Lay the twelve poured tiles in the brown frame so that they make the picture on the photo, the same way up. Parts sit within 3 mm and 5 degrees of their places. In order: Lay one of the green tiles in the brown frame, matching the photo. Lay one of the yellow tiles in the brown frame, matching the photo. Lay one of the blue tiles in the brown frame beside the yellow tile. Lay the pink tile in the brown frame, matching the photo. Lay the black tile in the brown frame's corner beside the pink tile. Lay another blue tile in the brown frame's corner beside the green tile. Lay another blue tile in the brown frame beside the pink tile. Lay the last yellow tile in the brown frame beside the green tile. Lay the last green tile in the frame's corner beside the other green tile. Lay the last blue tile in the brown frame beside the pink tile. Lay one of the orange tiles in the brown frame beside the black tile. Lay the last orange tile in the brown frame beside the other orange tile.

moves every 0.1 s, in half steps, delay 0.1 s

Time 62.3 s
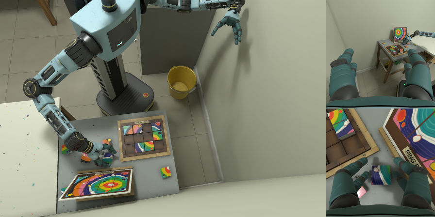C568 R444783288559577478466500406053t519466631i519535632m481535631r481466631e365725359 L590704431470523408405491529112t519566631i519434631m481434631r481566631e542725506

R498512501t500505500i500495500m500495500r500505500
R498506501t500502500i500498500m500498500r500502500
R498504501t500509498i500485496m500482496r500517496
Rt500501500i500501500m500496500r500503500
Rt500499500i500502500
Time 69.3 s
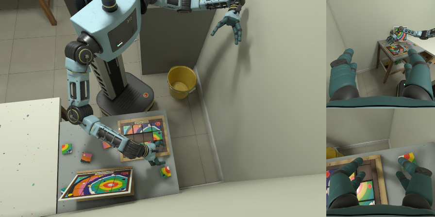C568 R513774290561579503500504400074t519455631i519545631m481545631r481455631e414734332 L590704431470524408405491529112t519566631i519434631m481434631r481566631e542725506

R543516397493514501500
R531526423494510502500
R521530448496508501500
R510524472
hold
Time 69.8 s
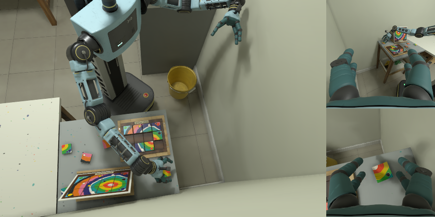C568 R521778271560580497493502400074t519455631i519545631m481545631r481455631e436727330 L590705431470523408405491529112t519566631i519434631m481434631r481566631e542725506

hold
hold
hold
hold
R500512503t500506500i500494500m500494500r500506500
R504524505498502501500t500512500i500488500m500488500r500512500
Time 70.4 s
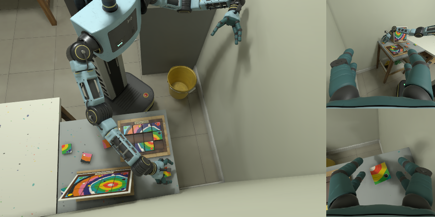C568 R522780270560580495492500400074t519455631i519545631m481545631r481455631e438726330 L590704431470523408405491529112t519566631i519434631m481434631r481566631e542725506

R504530505t500512500i500488500m500488500r500512500
R501528504t500511500i500488500m500488500r500512500
R497520503500500500500t500508499i500488498m500488498r500512498
R496512501t500504500i500496500m500496500r500501500
R497510500t500508498i500487497m500485497r500515497
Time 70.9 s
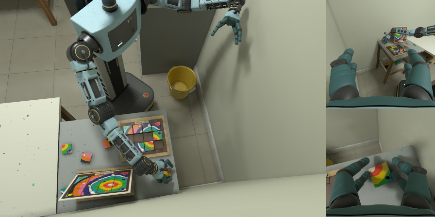C568 R523785271560580495491500400045t519470631i519530631m481533631r481467631e441726331 L590704431470523408405491529112t519566631i519434631m481434631r481566631e542725506

R497510500t500517495i500475492m500470491r500530491
Rt500518494i500472490m500466489r500535489
Rt500493502i500510502m500497500r500504500
Rr500505501
R498500501
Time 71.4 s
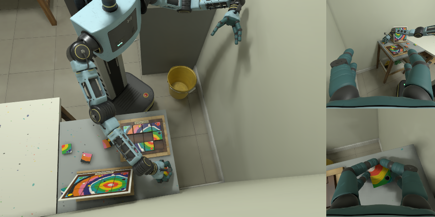C568 R522786270560580495491500400006t519485627i519507625m481531631r481467631e442726331 L590704431470523408405491529112t519566631i519434631m481434631r481566631e542725506

R498488501m500495500r500507500
R498472504500502500500i500504501m500494500r500508500
R491452514502514499500m500493500r500509499
R481440527503530500500m500492500r500509499
R470446548506548500500m500491499
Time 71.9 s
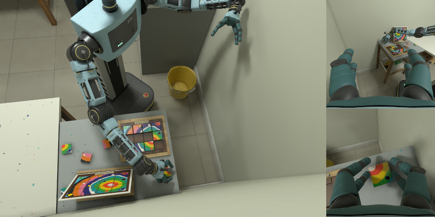C568 R522781271559580492487500401042t519471631i519529631m481533632r481468632e434729331 L591705431470523408405491529112t519566631i519434631m481434631r481566631e542725506

R463458564507562499500m500490499r500510498
R457476575509574498500e411534517
R455488579510580496500m500489498r500511498
R452496582509582495500m500488498r500511498
R451498580509582495500r500512498
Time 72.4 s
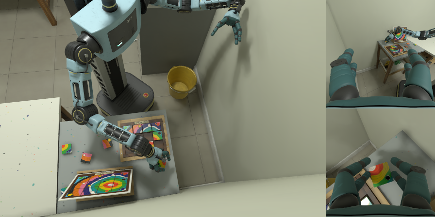C568 R514774284550581469441505419042t519471631i519529631m481533632r481468632e416737335 L590704431470523408405491529112t519566631i519434631m481434631r481566631e542725506

R449498582509584495500m500487497r500512497
R448498580508586493500m500486497r500513497
R449500582506586492500
R449500582506584492500m500486497r500514497e530564586
R452504579505580493500m500485497r500515497e541568605
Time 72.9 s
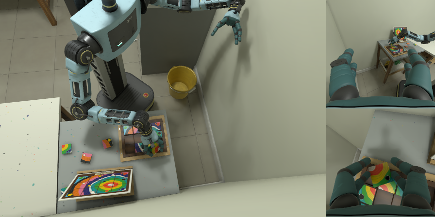C568 R504774300531581451408512462042t519471631i519529631m481532632r481468632e413745343 L590704431470523408405491529112t519566631i519434631m481434631r481566631e542725506

R454510572503574495500e547564615
R462520560503560497500m500484496r500516496e540548603
R471528546503544497500e529534589
R482524529502526499500m500483496r500517496e519518558
hold
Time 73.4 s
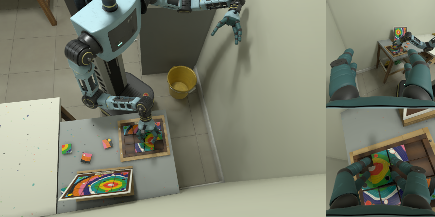C568 R494777315508582443402518513042t519471631i519529631m481532631r481468631e421758367 L590705431470523408405491529112t519566631i519434631m481434631r481566631e542725506

Rm500483496r500518496
Rm500482496r500519495
R497500500
Rm500481496r500520495
Rr500520495
Rr500521495
R497500500m500480495
Rr500522495
Rm500479495
Rr500523494
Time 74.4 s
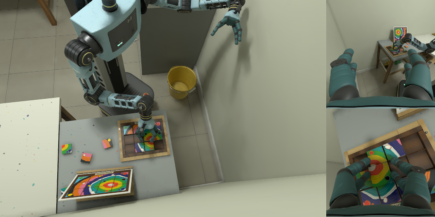C568 R494779315505582443403517516042t519471631i519529631m481532631r481468631e421758368 L590705431470523408405491529112t519566631i519434631m481434631r481566631e542725506

Rm500478495
hold
R497502500m500477494r500524494
R496508501500496500500e498504510
R493514501r500525493e496504517
R496518501m500476494e498506523
R496516501r500526493e500504518
R497510500m500475493e502502511
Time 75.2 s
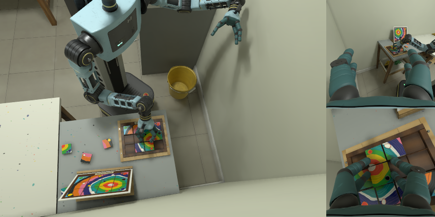C568 R493781316506582443403517514042t519471631i519529631m481531631r481468631e420759371 L590704431470523408405491529112t519566631i519434631m481434631r481566631e542725506

Re501502504
Rm500474493r500527493
Rr500527492
hold
Rt500487500i500512500m500486497r500515496
Rt500483500i500516500m500492498r500509498
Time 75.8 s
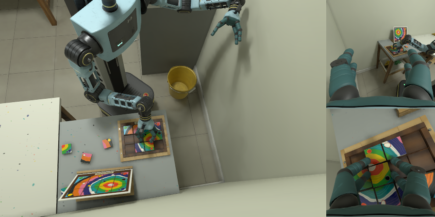C568 R493782316506582443403517514046t519469631i519531631m481532631r481469631e421759372 L590705431470523408405491529112t519566631i519434631m481434631r481566631e542725506

Rm500495499r500506499
Rm500497499r500504499
Rm500499500r500501500
Ri500502500m500501500r500499500
Rm500503500r500497500
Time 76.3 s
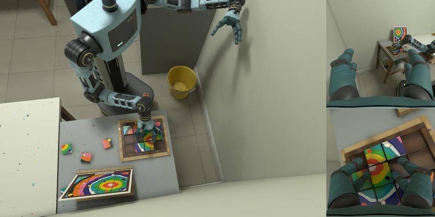C568 R493782316506582443403517514074t519455631i519545631m481534631r481467631e421759372 L590705431470523408405491529112t519566631i519434631m481434631r481566631e542725506

Rm500505500r500494500
Rm500509500r500491500
Rm500509500r500490500
Rm500507500r500492500
hold
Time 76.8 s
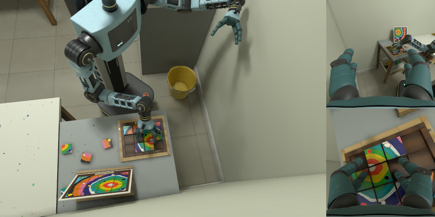C568 R493782316506582443403517514075t519454631i519545631m481543631r481457631e421759372 L590705431470523408405491529112t519566631i519434631m481434631r481566631e542725506

R497490500e505500506
R497474500m500502500e516502515
R487460498498498501500m500501500e518504530
R466458495498496501500e510506542
R435466490498494504500e488506553
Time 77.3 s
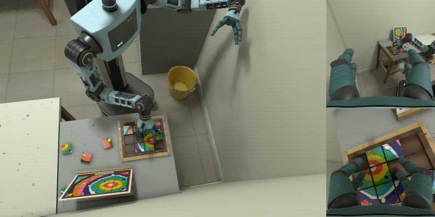C568 R491776315507582443402517513075t519454631i519545631m481545631r481455631e423760376 L590705431470523408405491529112t519566631i519434631m481434631r481566631e542725506

R403482483498492504500e450506546
R375492479498490507500
R357498473498488507500
R349500473498486507500
R346500472498486507500e375470530
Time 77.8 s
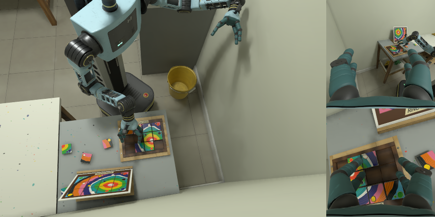C568 R466774311509582443401514505075t519454631i519545631m481545631r481455631e405759385 L590704431470523408405491529112t519566631i519434631m481434631r481566631e542725506

R346498475497486508500e377460535
R346498475497486508500e384452540
R346498475497486508500e396444548
R344498474497486508500e407438549
R344498474497488508500e417432551
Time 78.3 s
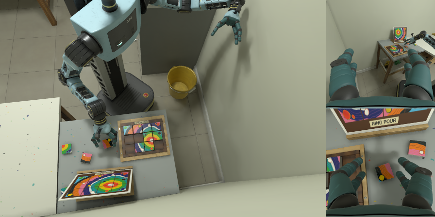C568 R437774306511581443401509494075t519454631i519545631m481545631r481455631e385752392 L590704431470523408405491529112t519566631i519434631m481434631r481566631e542725506

R344498474497488508500e427430547
R346498475497488508500e451444548
R344498474497486508500e478466545
R354504476495488507500e497486537
R368512480495488507500e508500525
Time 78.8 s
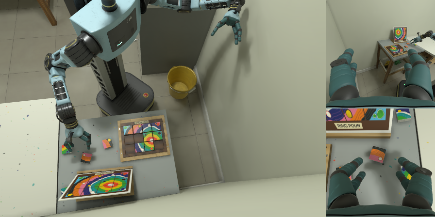C568 R401774300513581442402503483075t519454631i519545631m481545631r481455631e371738404 L590704431470523408405491529112t519566631i519434631m481434631r481566631e542725506

R396522484497492505500e512508514
R424530489497494505500e509508508
R454530493
R476520497
hold
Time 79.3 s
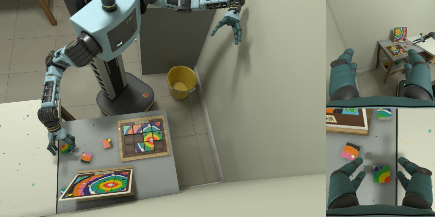C568 R385779297513580441402500478075t519454631i519545631m481545631r481455631e372739406 L590704431470523408405491529112t519566631i519434631m481434631r481566631e543725506

R498502501500500500500
R498500501
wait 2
R500512500t500512500i500488500m500488500r500511500
R502526499500498500500
R502532499t500512500i500489500m500489500r500511500
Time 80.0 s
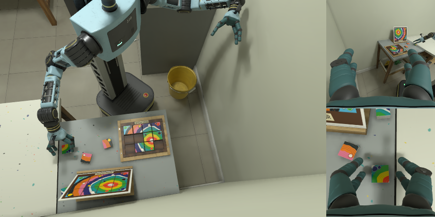C568 R385780297513580441402500478071t519457631i519544631m481544631r481456631e372739406 L590704431470523408405491529112t519566631i519434631m481434631r481566631e543725506

R500530500t500501500i500499500m500499500r500501500
R500520500t500510499i500486498m500486498r500514498
R500514500t500504500i500495500m500495500r500505500
R498508501r500505500
R498506501t500508498i500487497m500484496r500516496
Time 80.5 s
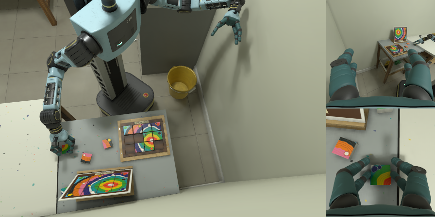C568 R385785297514580441403500477041t519471631i519528631m481531631r481469631e374740405 L590704431470523408405491529112t519566631i519434631m481434631r481566631e543725506

Rt500499500i500501500m500497500r500503500
Rm500497500r500503500
Rt500496501i500506501m500497500
R499500498r500504500
R499488498m500495499
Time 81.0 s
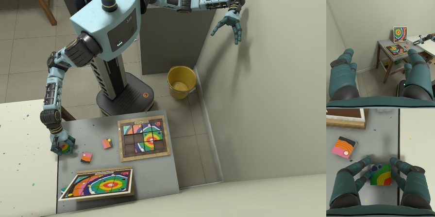C568 R385786297514580441403500477041t519471631i519528631m481532631r481469631e374741406 L590705431470523408405491529112t519566631i519434631m481434631r481566631e543725506

R502472499r500505499
R519452491m500494499
R544444480500502500500r500506499
R580448467498502501500m500493499r500506499
R609460458500502503500r500507499
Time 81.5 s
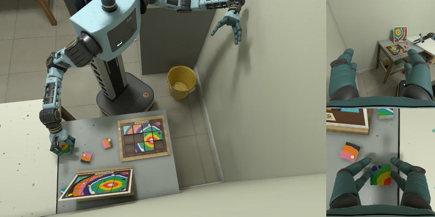C568 R390778295513580441403500478041t519471631i519529631m481531631r481469631e373742402 L590704431470523408405491529112t519566631i519434631m481434631r481566631e543725506

R635476454498502504500e527538415
R648488456m500492499e539540408
R657494461498502504500r500508499e550540406
R661496469e565538407
R662496479500502503500m500491499r500509499e576534410
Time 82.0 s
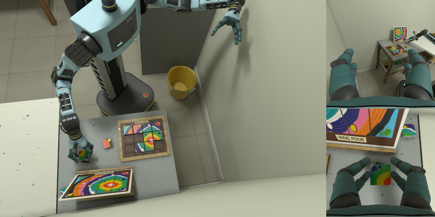C568 R416774286510580441402497479042t519471631i519529631m481531631r481469631e379749386 L590704431470524408405491529112t519566631i519434631m481434631r481566631e543725506

R662496489500502503500e584530416
R663498499498502504500e593526424
R664498506m500490498r500510498e601520433
R663498517498502501500e607516446
R661496527498502501500e615510458
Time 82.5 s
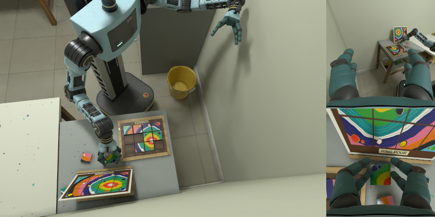C568 R452774284506580440402493481042t519471631i519529631m481531631r481469632e398755368 L590705431470524408405491529112t519566631i519434631m481434631r481566631e542725506

R660498538498502501500m500489498r500511498e618504471
R658498548500500503500e620498483
R655498559500500503500e619494494
R648498567500500503500r500512497e616488502
R633502567498502501500m500488497e604486510
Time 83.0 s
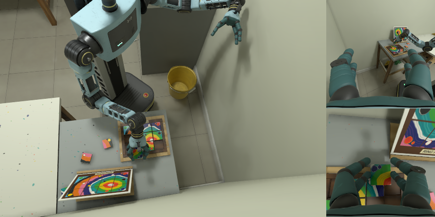C568 R486774291502580440402490484042t519471631i519529631m481531631r481469631e423756362 L590705431470523408405491529112t519566631i519434631m481434631r481566631e542725506

R612508562e587484515
R580518549500500500500r500513497
R553526533m500487497
R527522519
hold
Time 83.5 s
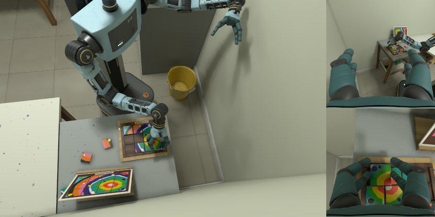C568 R509777303500579439402488485042t519471631i519529631m481531631r481469631e441753365 L590705431470523408405491529112t519566631i519434631m481434631r481566631e542725506

Rr500514497
Rm500486497
hold
Rr500515497
R498502501m500485497
R501506502
R503512503r500516497
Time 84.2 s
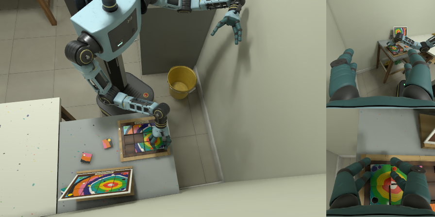C568 R511779304501579439402489484042t519471631i519529631m481531631r481469631e441753366 L590705431470523408405491529112t519566631i519434631m481434631r481566631e542725506

R501516502
R498514501m500484497
hold
Rr500517497
hold
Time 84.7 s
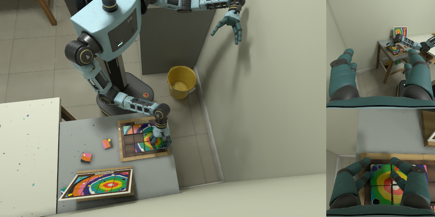C568 R512781305501579439402489484042t519471631i519529631m481531631r481470631e441753366 L590705431470523408405491529112t519566631i519434631m481434631r481566631e542725506

R497498500m500483496r500517496
Rr500517496
hold
Rt500488500i500513500m500495499r500505498
Rt500483500i500517500m500502500r500498499
Rm500505500r500495500
Rm500507500r500493500
Rm500509500r500491500
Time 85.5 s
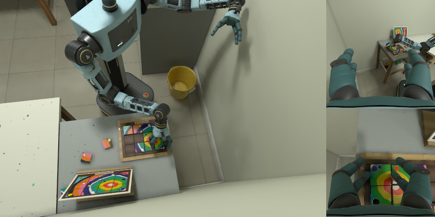C568 R511781305501579439402489484069t519457631i519542631m481533631r481467631e441753366 L590705431470523408405491529112t519566631i519434631m481434631r481566631e542725506

Rm500510500r500490500
Rm500508500r500492500
hold
Rm500503500r500497500
hold
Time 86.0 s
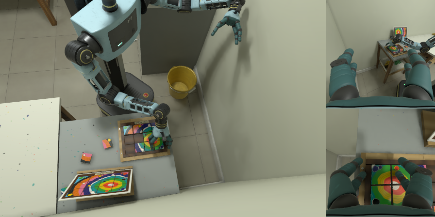C568 R511781305501579439402489484075t519454631i519545631m481544631r481455631e441753366 L590705431470523408405491529112t519566631i519434631m481434631r481566631e542725506

R497490500
R497474500
R486462496500492500500
R465460493502482499500
R434470488500466497500
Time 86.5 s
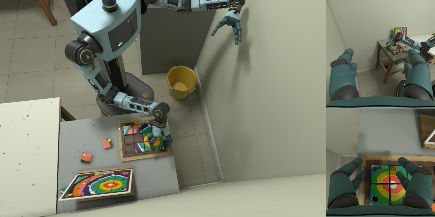C568 R511777305502579439402489482075t519454631i519545631m481545631r481455631e441753366 L590705431470523408405491529112t519566631i519434631m481434631r481566631e542725506

R403482483502448496500e369522484
R378486479502434496500e330512481
R363480476503424495500
R353474474503418495500
R351468476503414495500
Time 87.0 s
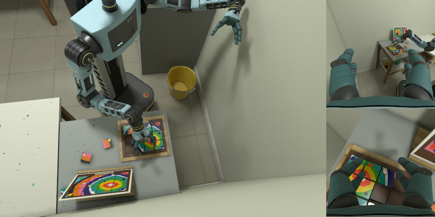C568 R489773301529580448418493443075t519454631i519545631m481545631r481455631e413756363 L590704431470523408405491529112t519566631i519434631m481434631r481566631e542725506

R349466475503414497500
R349466475503414497500
R347466474506416498500e399434500
R349466473506416498500
R356470474506420498500
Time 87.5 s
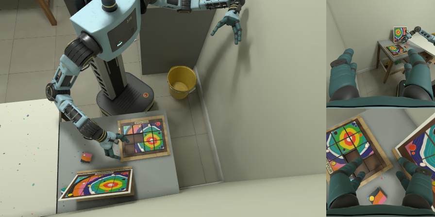C568 R457766297555581479469496405075t519454631i519545631m481545631r481455631e379744363 L590704431470523408405491529112t519566631i519434631m481434631r481566631e542725506

R371480477506428498500
R395488483506442498500
R423494488504458499500
R451496492503474500500
R473500497
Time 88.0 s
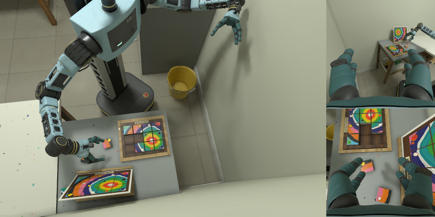C568 R434763293560580508514500401075t519454631i519545631m481545631r481455631e372735359 L590704431470523408405491529112t519566631i519434631m481434631r481566631e542725506

hold
R494500500
R497500500500500500500
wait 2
R498498501
hold
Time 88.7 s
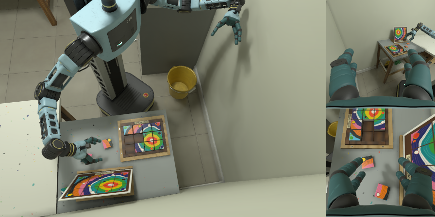C568 R432763293559580511517500402075t519454631i519545631m481545631r481455631e372734357 L590704431470523408405491529112t519566631i519434631m481434631r481566631e542725506

hold
R500498503
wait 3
B500499500
B496492498
B489479494
B481465489
